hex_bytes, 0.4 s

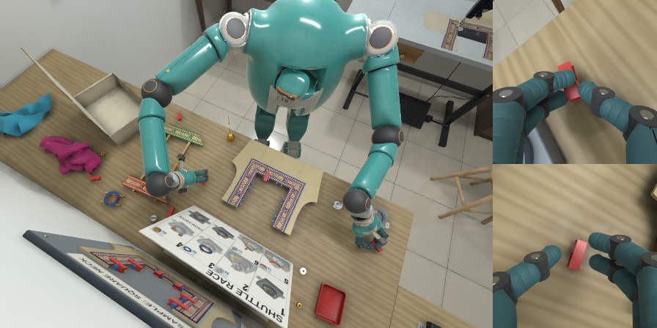R -185 798 316, 26 85 47, 96 -26 -6, 25, tips 0 -22 146, 12 21 147, -12 21 146. L 437 811 65, 50 74 -45, -85 32 -42, 5, tips 0 12 145, 12 -8 145, -12 -14 147. Base. Camera 858, 0 91 41, 100 0 0

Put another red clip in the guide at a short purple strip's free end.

80980982E800800800D528008257F48007E57FA8007DE7FA800800800800800800FFF800800800800800800800800800800800800
